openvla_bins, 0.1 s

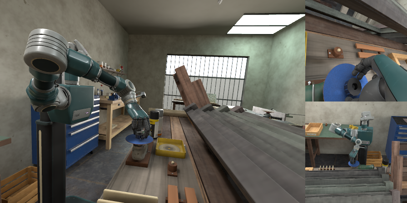R -57 145 617, -7 99 11, 72 13 -68, 46, tips 15 16 124, 24 77 125, 7 77 125, -10 40 66, -22 39 60. Base. Camera 354, 7 -99 -11

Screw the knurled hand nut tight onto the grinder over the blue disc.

128 128 128 131 86 123 122 128 128 128 128 128 128 128 128 128 128 128 128 128 128 128 128 128 128
